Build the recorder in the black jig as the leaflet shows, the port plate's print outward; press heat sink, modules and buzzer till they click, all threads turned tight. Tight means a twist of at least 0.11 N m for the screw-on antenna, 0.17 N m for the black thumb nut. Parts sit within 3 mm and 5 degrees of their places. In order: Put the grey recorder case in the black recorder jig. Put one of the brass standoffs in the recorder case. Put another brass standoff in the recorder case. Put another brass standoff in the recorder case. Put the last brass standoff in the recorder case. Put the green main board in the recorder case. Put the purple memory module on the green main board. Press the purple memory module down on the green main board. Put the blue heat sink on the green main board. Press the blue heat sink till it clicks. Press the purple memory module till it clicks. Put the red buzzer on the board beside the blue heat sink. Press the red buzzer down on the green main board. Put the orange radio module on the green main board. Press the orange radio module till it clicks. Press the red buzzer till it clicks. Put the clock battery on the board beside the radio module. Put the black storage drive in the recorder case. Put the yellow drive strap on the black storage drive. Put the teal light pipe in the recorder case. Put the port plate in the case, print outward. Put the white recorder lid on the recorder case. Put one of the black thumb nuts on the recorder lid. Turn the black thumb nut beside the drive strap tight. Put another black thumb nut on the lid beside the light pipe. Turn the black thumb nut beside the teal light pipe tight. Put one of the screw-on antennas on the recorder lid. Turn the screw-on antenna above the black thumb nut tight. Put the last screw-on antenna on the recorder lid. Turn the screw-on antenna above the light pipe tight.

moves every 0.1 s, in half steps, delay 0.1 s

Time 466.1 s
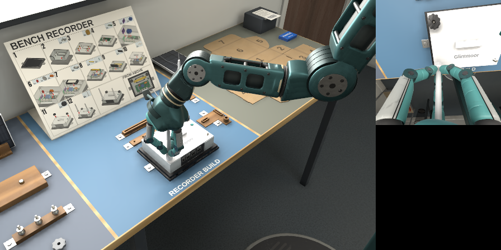C540 R488648402500600499599500512005t500489652i510506652m491505652e570586393

Rt500504498i495497497m505497497
Rt500499500i501500500m499500500
Rt500499500
R498502500t500498500i501501500m499501500
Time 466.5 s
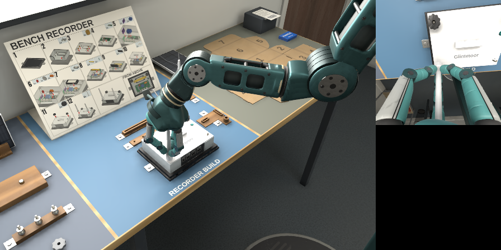C540 R488648402500600500599500512008t500487652i511507652m490506653e571586393

Rt500498500i502501500m498501500
Rt500497500i502501500m497501500
Ri502501500
Rm498501500
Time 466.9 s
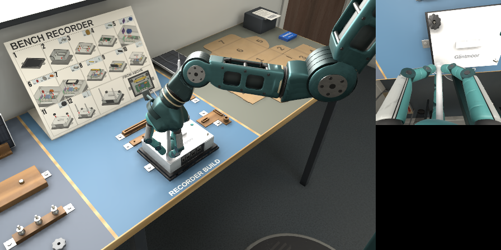C540 R488648402500600500599500513013t500485652i513508652m487507652e570586393

hold
R500500500500498500500
R502500500500468500500t500499500
R502498500500428498500
R500498500500398500500
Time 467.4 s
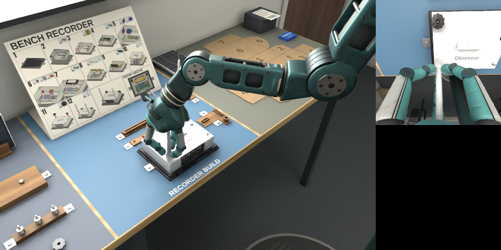C540 R488648402500600500596500527016t500483652i514508652m486508653e570586393

R498498502500386500500m499500500
R498500502498382500500
R498500502498382500500
R498500500498382500500
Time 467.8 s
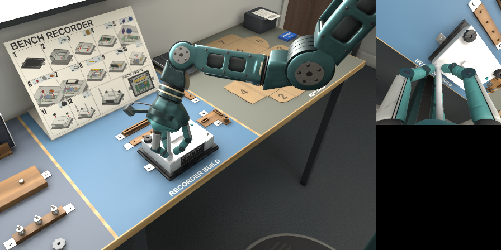C540 R488648402500600500549500587017t500483652i514508652m486508653e561582398

R498498500500382500500
R498498500500382500500
R500500500500384498500
R500500498500382498500
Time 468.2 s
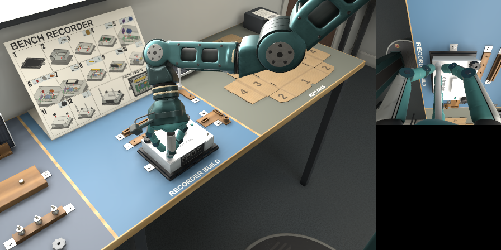C540 R488648402500600500468499595017t500483652i514508652m485508653e546574402

R500498498500382498500
R500498498500382500500
R500498498498382500500
R500500500500382498500
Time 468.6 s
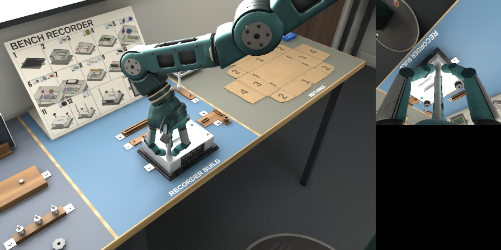C540 R488648402500600500409499541017t500483652i514508652m485508653e533564400

R500500500500382498500
R500500500500382500500
R502500498500384500500
R502500500500384500500
